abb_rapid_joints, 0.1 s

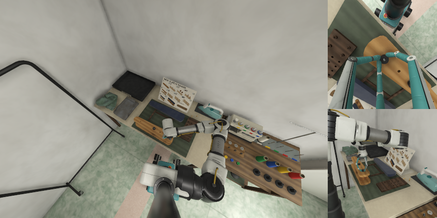R joints 77 20 -105 129 68 -84 24, 346 48 932, 0 -1 -100, 4 100 -1, 16, tips 0 -12 198, 19 7 200, -9 -7 195. Torso joints 484. Base. Camera 42 4 1992, 48 12 -87, 23 -97 -1
MoveAbsJ [76.6,20.3,-105.0,128.5,67.6,-83.9,23.6], vmax, fine, tool0;
g_MoveTo 16.5;
Set_thumb [0.0,-11.8,197.9];
Set_index [19.4,7.1,199.8];
Set_middle [-9.2,-6.8,195.3];
Set_torso [483.9];
Set_base [0.0,0.0,0.0];

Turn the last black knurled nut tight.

MoveAbsJ [74.9,20.1,-103.7,128.5,66.5,-85.1,35.1], vmax, fine, tool0;
g_MoveTo 0.0;
Set_thumb [1.0,0.2,193.9];
Set_index [-7.4,-9.7,187.8];
Set_middle [4.6,10.6,194.2];
